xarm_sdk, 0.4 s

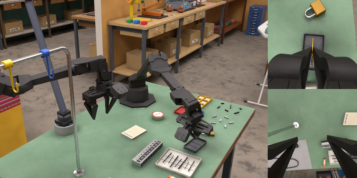R 290 -51 208, -2 -4 -100, 3 100 -4, 66. L 536 263 41, -3 38 -93, 100 -3 -4, 2. Camera 982 -737 734, -56 72 -40, 79 62 0
right.set_servo_cartesian([290.0, -51.3, 207.7, -177.7, -1.0, 178.3])
right.set_gripper_position(850)
left.set_servo_cartesian([536.2, 262.9, 41.0, -177.5, -22.0, 87.4])
left.set_gripper_position(23)

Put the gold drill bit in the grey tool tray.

right.set_servo_cartesian([290.0, -51.3, 207.6, -177.6, -1.0, 178.3])
left.set_servo_cartesian([536.9, 259.7, 20.4, -178.8, -23.9, 86.6])
left.set_gripper_position(0)
